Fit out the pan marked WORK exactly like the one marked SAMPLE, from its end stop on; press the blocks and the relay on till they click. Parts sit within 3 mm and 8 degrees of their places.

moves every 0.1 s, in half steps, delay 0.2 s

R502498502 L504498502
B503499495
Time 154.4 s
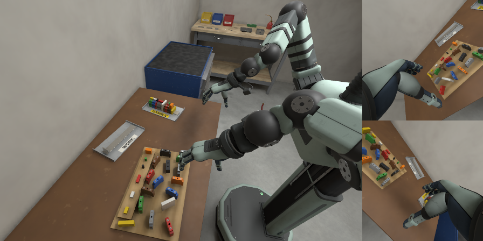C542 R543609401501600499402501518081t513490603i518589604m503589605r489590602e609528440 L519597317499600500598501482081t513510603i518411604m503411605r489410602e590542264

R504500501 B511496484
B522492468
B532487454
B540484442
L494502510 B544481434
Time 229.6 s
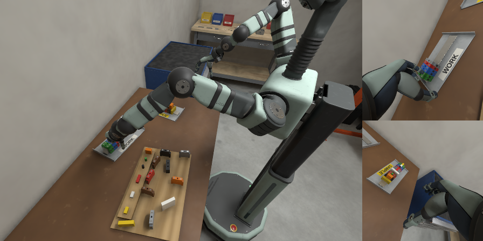C542 R537608473500600499418501558081t513490603i518589604m503589605r489590602e614528481 L436653376501600502576501435036t513494605i513428605m505464562r491467555e505561361

L560492413500530498500
L560496413500530498500
L558496413500530500500
L558498413500530500500
L560498413498528500500
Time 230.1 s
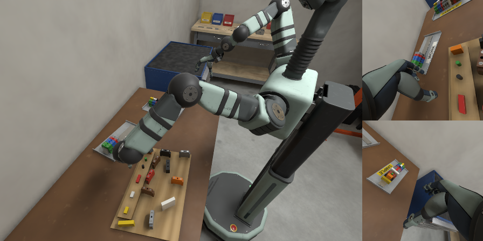C542 R537609473500600499418501558081t513490603i518589604m503589605r489590602e614528481 L450651355501600501557500418036t513494605i513428605m505464562r491467555e507559345

L560500413498528500500e513516435
L560502413500530500500e522516425
L558504413500530500500e530516418
L558504413500528500500e534518422
L558504417500528498500e536522428
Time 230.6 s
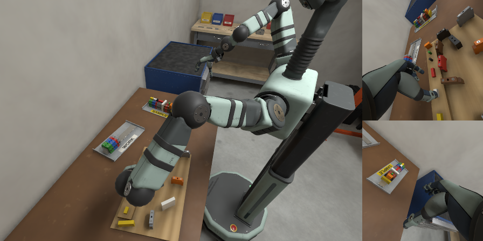C542 R537609473500600499418501558081t513490603i518589604m503589605r489590602e614528481 L466651331500600500532500405036t513494605i513428605m505464562r491467555e511562328

L554504423498530498500e535524438
L543510440498524500500e527526451
L528522462500512500500
L515522481
hold
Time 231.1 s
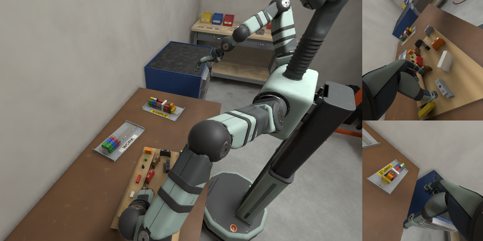C542 R537609473500600499418501558081t513490603i518589604m503589605r489590602e614528481 L481653307500600500504500400036t513494605i513428605m505464562r491467555e520567310

L504502500
L504498502
hold
L500506502t500497500i500502500
L496520502t500496500i500504500
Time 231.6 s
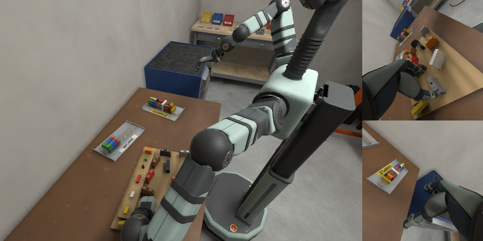C542 R537609473500600499418501558081t513490603i518589604m503589605r489590602e614528481 L482657305500600500502500400036t513494605i513428605m505464562r491467555e521570308

L496530502t500499500i500501500
L500530500t500499500i500502500
L502520500i499500500
L504508502
hold
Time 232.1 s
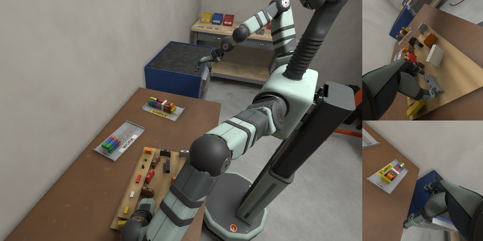C542 R537609473500600499418501558081t513490603i518589604m503589605r489590602e614528481 L481663305500600500502500400032t513492605i513430605m505464562r491467555e520575307

hold
hold
Lt500497500i501503500
Lt500495500i501505500
Li500505500
Lt500496500i500505500
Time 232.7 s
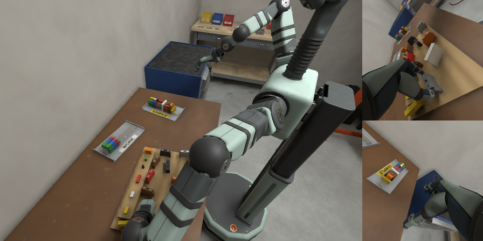C542 R537609473500600499418501558081t513490603i518589604m503589605r489590602e614528481 L481664305500600500502500400031t513491605i512431605m505464562r491467555e520575307

Lt500496500i500505500
Lt500497500i500503500
Lt500492499i501508499m500500498r500499498
Lt500487498i501512498m500500497r500500497
L502488502
L500468504t501486498i501515497m500500497r500500498
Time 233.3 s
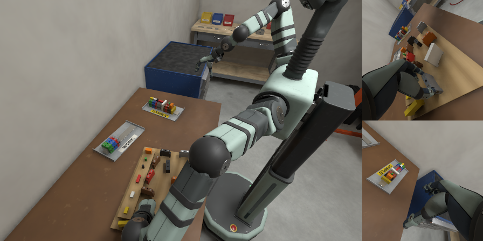C542 R537609473500600499418501558081t513490603i518589604m503589605r489590602e614528481 L481664305500600500502500400025t513487605i513436606m505464562r491466555e520575307

L493454518500496500500r500500498
L480450541500488500500m500500497r500500498
L469452562500480500500r500500498
L460458578500476500500
L454462586500472502500m500500498r500499498
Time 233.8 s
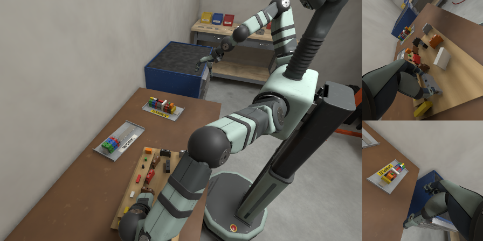C542 R537608473500600499418501558081t513490603i518589604m503589605r489590602e614528481 L479656309500600500506500400023t512486605i512437605m505464557r491466551e519568311

L452464587500472502500
L452466587500472500500
L455466588500472500500m500499498r500499498
L453468589500472502500
L453472589500470502500
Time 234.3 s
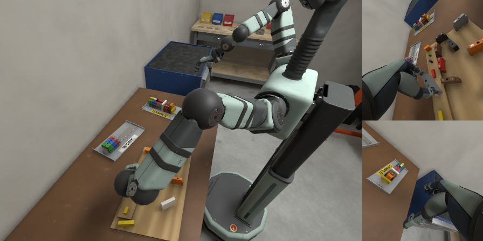C542 R537609473500600499418501558081t513490603i518589604m503589605r489590602e614528481 L466646332500600500531500405023t513486605i512437605m505464554r491465549e515555326

L453478591500470502500
L451482591500472500500
L451486591500472500500
L451488591500470502500
L451492591500470502500
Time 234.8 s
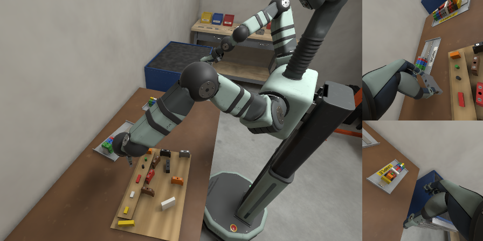C542 R537609473500600499418501558081t513490603i518589604m503589605r489590602e614528481 L452640356501600500555499417024t513486605i512437605m505463553r491464547e514548341

L451496593500470502500
L451500593500470502500
L453502593500470502500
L455504588500470502500
L456506584500470502500
